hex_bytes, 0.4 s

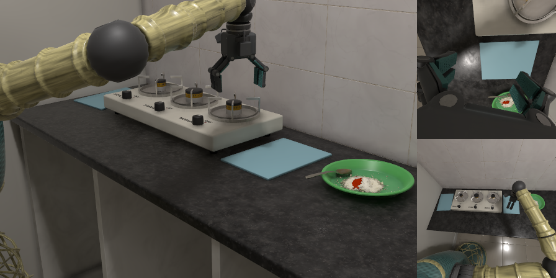R 71 381 1464, -1 100 0, 93 0 36, 112. Base. Camera 597, -1 34 94, 100 2 0

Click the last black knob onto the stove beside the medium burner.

done
